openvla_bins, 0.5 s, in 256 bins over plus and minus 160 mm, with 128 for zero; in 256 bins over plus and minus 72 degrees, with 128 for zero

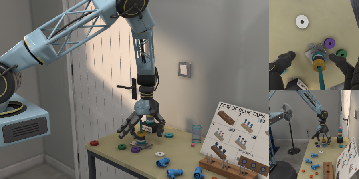R 55 208 1519, 0 96 27, -98 5 -18, 95, tips 0 -65 176, 30 123 158, 0 53 178, -30 123 158. Camera 1387, -2 -97 -25

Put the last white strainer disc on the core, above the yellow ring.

144 139 107 131 122 128 99 128 138 127 128 128 128 128 117 114 128 128 128
